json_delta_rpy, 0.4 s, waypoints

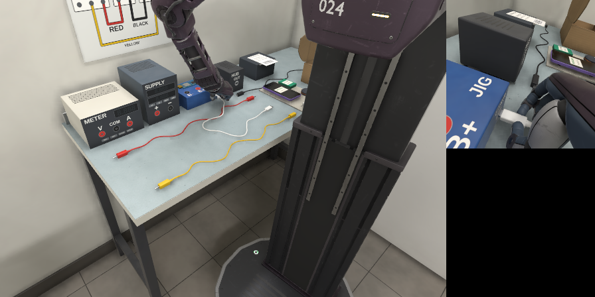R -198 -511 798, -14 -41 -90, -97 22 5, 2, tips 14 28 90, 15 48 92, 6 38 53, -8 36 47, -19 35 43. Base. Camera 528 128 1322, -60 -50 -62, -65 76 2

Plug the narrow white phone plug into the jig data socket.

{"arm": {"position": {"x": -1.0, "y": -1.4, "z": -1.9}, "rotation": {"roll": -0.1, "pitch": -0.5, "yaw": 0.0}, "grip": 0.16, "thumb": {"thumb_x": 0.4, "thumb_y": -7.7, "thumb_z": 1.1}, "index": {"index_x": -1.1, "index_y": 9.5, "index_z": -0.8}, "middle": {"middle_x": 0.0, "middle_y": -1.0, "middle_z": 4.0}, "ring": {"ring_x": 0.0, "ring_y": -2.0, "ring_z": 2.0}, "little": {"little_x": 0.0, "little_y": 0.0, "little_z": 1.0}}, "base": {"forward": 0.0, "left": 0.1, "turn_left": 0.0}}
